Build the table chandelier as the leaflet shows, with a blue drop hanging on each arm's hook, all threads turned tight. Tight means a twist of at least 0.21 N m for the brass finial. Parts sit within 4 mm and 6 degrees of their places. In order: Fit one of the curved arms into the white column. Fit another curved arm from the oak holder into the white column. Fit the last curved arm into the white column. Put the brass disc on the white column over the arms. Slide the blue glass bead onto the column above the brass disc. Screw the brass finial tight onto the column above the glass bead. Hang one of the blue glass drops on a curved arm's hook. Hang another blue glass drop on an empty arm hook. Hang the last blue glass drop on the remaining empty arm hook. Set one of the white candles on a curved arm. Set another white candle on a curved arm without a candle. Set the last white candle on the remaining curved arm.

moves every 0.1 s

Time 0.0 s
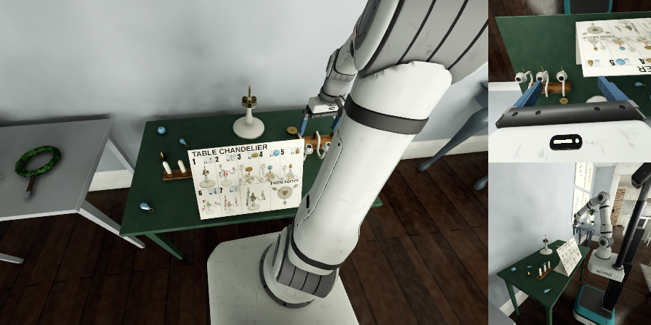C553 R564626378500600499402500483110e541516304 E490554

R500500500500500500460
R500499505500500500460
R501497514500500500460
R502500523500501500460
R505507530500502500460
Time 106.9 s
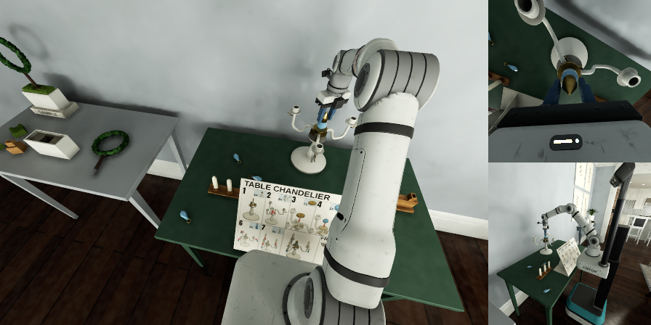C551 R583636415500600500591500541036e563545330 E513552

R500499500500441499500
R500500500500441500500
R500500500500441500500
R500500500500441499500
R500500500500441499500
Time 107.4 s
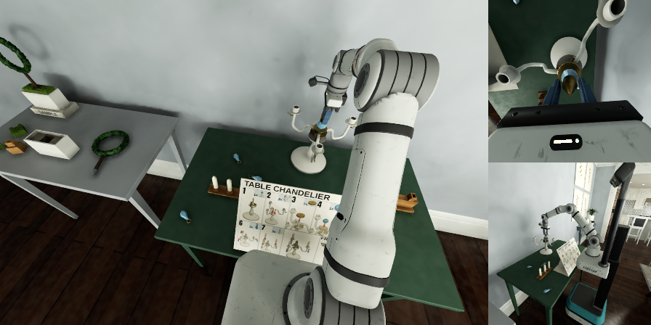C551 R583636415500600500512500599036e563545330 E513552

R500499499500441499500
R500499499500441500500
R500499500500440499500
R500500500500440499500
R500500500500441499500
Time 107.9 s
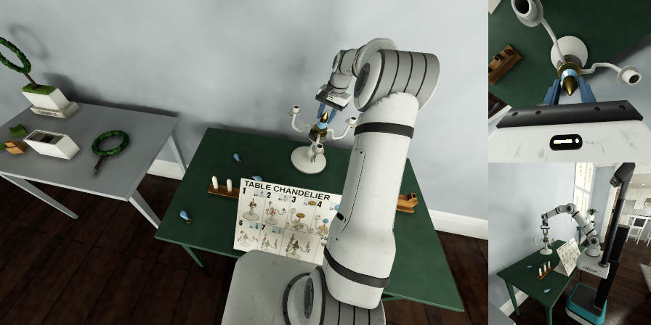C551 R583636415500600501421500561036e563545330 E513552

R500500500500441499500
R500500500500441499500
R500500500499441499500
R500500499499441499500
R500500500500441499500
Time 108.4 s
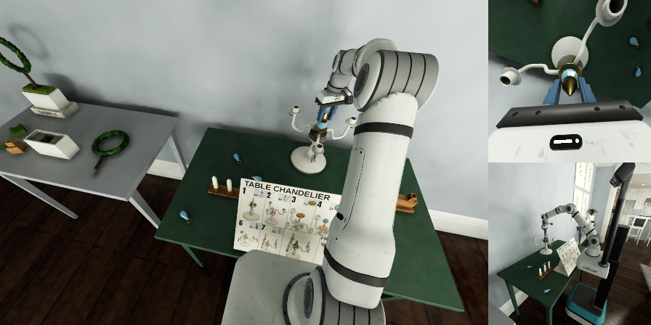C551 R583636415500600500407500464036e563545330 E513552

R500499500500441500500
R500499500500441500500
R500500500500441499500
R500500499500441499500
R499499499500440499500
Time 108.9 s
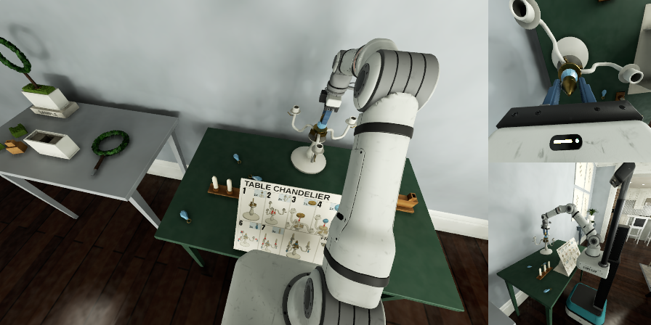C551 R583636415500600500483500402036e563545330 E513552

R500500500500441500500
R500500500500441500500
R500500500500441499500
R500499500500441499500
R500499500500444499489
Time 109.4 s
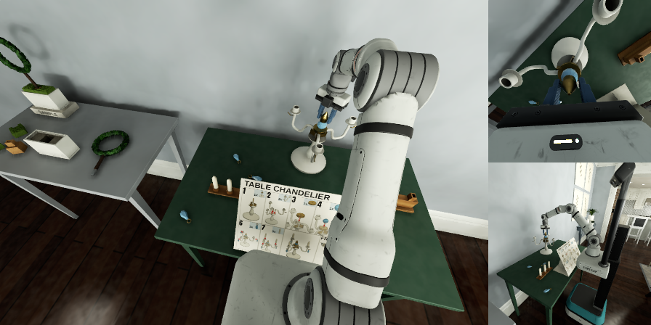C551 R583636415500600500575500434036e563545330 E513552

R500500500500464500500
R500500499500485500500
R500500499
hold
hold
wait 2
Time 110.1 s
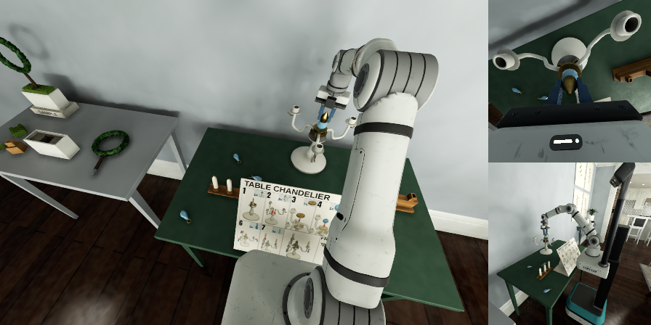C551 R583636415500600500588500453028e563545330 E513552

R500500499500523501500
R500500499500546501500
R500500499500559501500
R500500499500559500500
R500500499500559500500
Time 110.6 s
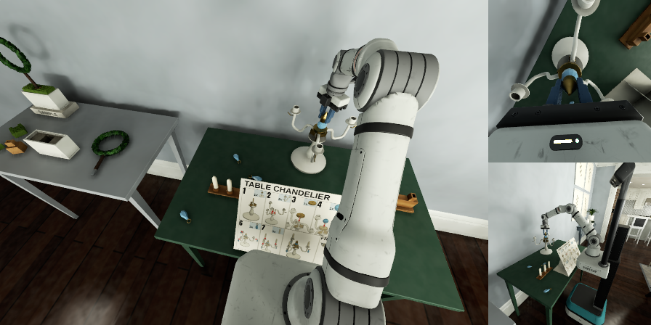C551 R583636415500600500536500407028e563545330 E513552

R500500499500559501500
R500500499500559501500
R500500499500559501500
R500500499500560501500
R500500499500560501500
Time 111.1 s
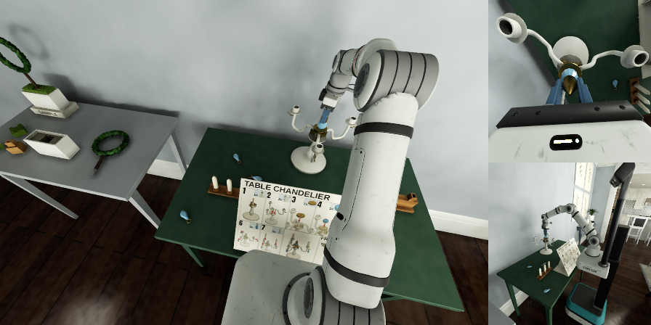C551 R583636415500600500439500421027e563545330 E513552

R500499499500559501500
R500499499500559500500
R500499499500559500500
R500499499500559501500
R500499499500559501500
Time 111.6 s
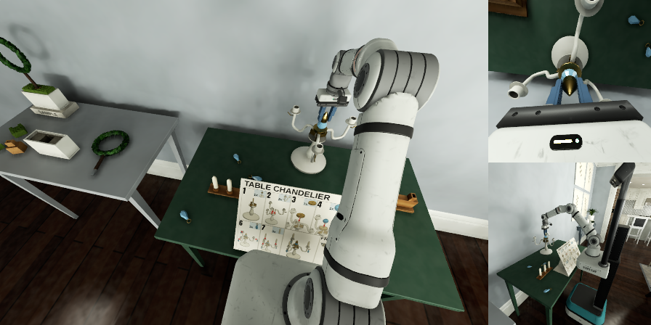C551 R583636415500600500401500511027e563545330 E513552

R500499500500560501500
R500499500500560501500
R501499500500559501500
R501499500500559501500
R501499499500559501500
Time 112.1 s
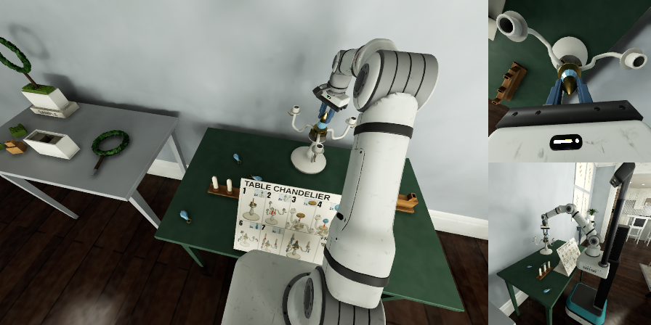C551 R583636415500600500459500591027e563545330 E513552

R501499499500559500500
R501499499500559500500
R501499499500560500500
R501499499501560501500
R501499499501559501500
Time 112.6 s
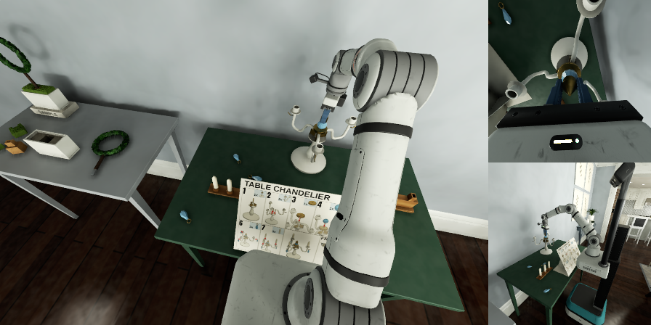C551 R583636415500600500557500582027e563545330 E513552

R501499499500559501500
R501499498500559500500
R501499498500556500500
R500499498500537500500
hold
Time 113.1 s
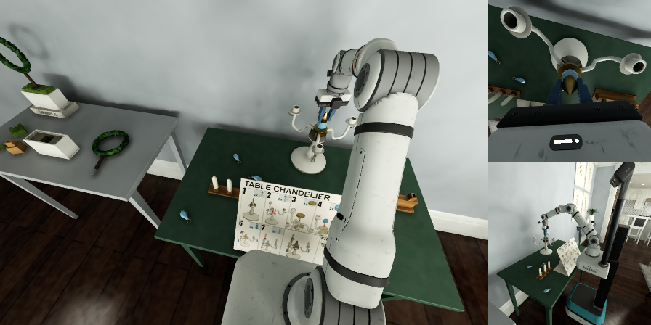C551 R583636415500600501600500505027e563545330 E513552

hold
hold
R500499499500500500500
hold
hold
hold
R500499499500500500500
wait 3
R500499499500499500508
hold
